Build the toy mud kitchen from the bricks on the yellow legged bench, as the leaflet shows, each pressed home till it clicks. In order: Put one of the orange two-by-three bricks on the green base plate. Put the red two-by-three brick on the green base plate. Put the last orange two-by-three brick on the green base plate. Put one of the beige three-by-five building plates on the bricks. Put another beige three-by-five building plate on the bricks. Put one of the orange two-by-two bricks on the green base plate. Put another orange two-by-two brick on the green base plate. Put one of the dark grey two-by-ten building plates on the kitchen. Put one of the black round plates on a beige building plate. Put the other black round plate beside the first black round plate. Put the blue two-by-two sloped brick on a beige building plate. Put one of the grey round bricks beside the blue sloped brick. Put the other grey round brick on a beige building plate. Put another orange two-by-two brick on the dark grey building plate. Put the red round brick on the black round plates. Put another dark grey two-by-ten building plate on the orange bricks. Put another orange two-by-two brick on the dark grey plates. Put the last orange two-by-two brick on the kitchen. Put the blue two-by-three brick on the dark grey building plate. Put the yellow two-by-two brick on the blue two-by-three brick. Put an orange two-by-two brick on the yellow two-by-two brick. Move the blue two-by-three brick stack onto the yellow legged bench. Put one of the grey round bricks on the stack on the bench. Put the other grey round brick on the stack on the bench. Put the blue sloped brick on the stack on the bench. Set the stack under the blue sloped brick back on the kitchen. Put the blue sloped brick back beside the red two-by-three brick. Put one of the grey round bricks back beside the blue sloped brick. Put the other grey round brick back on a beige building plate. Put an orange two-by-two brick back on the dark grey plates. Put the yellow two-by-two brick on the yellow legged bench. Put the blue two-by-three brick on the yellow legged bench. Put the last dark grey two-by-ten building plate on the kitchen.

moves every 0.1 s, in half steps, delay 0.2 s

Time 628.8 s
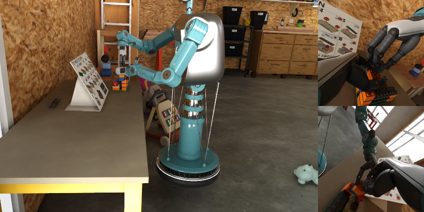C518 R441582716497600500504500400024t515528624i522567625m504569625e486556787 L440595714495541591600501505026t516472624i521432625m505431624e520579623

R471486531498554498500 L502508500
R462496541498564498500
R460504546498568498500
R462520543498570498500
R467538535498570500500
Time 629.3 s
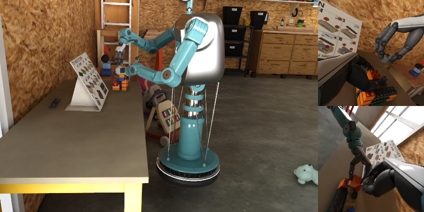C518 R435578723498600500462499407024t515528624i522567625m504569625e489556792 L440595714495542591600501505026t516472624i521432625m505431625e520579623

R477552523498570500500
R487560515498572500500
R492564508496572500500
R496566504498570502500t503517495
R498564502498566502500
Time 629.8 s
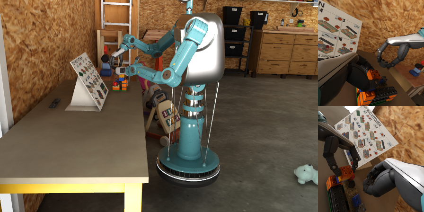C518 R428589730498600499414498449024t515528624i522567625m504569625e496562794 L440595714495542591600501505026t516472624i521432625m505431625e520579623

R500558500498560502500
R500546500500540500500
R500534498502518500500
R500522498500506500500
R502514500500502500500
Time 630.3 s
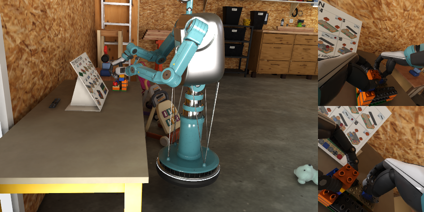C518 R427603731497600498400497496024t516528624i522567625m504568624e503573785 L440595714495542591600501505026t516472624i521432625m505431625e520579623

R500506500
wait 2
Lt498478493i500517495
R500502500
hold
R500502500
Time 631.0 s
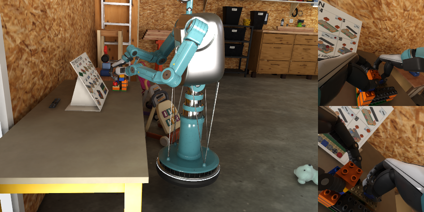C518 R428606731496600498400496497024t516528624i522567625m504568624e504574784 L440595714495542591600500505026t516472624i522432625m505431625e520579623

R500504500
R500510500
R500514500
R500516500
R500516502
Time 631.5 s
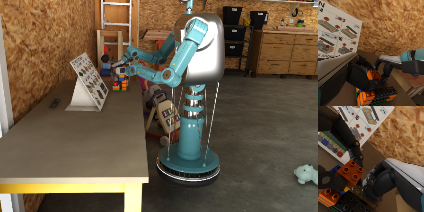C518 R428607731496600498400496497024t516528624i522567625m504568624e505574783 L440595714495542591600500505026t516472624i522432625m505431625e520579623

R500516502
R500514502
R500514500
R500512500
R500508500
